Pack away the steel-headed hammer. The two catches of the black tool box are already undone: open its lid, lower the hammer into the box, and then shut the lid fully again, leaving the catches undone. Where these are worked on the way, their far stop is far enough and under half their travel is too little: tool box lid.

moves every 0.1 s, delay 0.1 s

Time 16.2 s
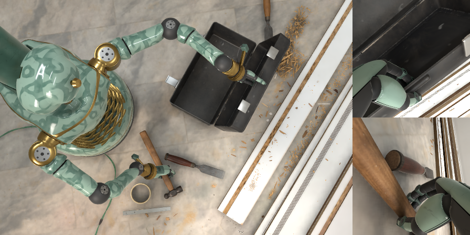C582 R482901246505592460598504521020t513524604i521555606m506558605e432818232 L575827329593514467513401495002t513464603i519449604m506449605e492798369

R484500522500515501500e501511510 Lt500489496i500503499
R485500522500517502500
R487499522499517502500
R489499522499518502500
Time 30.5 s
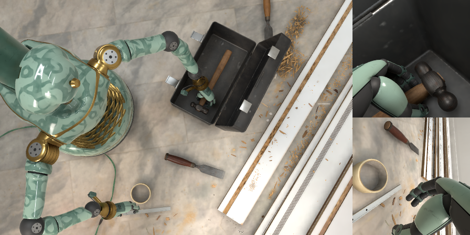C582 R449871209506591459595508531044t513511604i520568606m505567605e386792209 L527903325480597483412490547034t513486604i520438605m505441603e490816364

Lm500484502
Lm500486503
Lm500487503
hold
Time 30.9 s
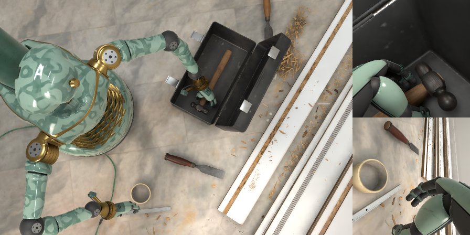C582 R449871209506591459595508531044t513511604i520568606m505567605e386792209 L527903325481597483412490547044t513489604i520433605m506431604e490816364

L499503500m500489503
hold
L499503500
L499499500m499490503
L499495500
L500486500m499494502
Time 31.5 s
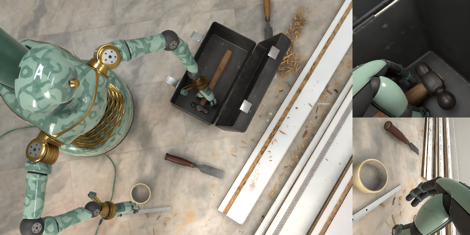C582 R449871209506591459595508531044t513511604i520568606m505567605e386792209 L527902325480597483412490547046t513489604i520433605m506427606e491815365

L501476501m500502500
L501469502499498501500m501509498
L501466502497496502500m501510498
L500467504493493502500
